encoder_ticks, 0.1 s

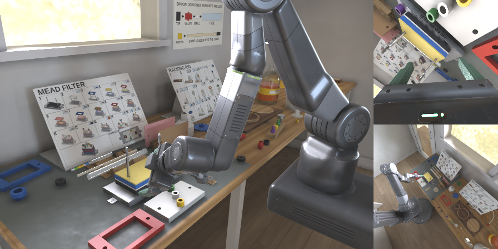R joints -61 51 113 -93 50 107, 436 328 101, 78 -18 -60, -32 70 -63, 102. Torso joints 445. Base. Camera -80 817 522, 58 -73 -36, -78 -63 3
1358,2624,3330,988,2620,3264,102,445,0,0,2048

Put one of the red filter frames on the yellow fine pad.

1313,2624,3252,1207,2612,3373,108,445,0,0,2048
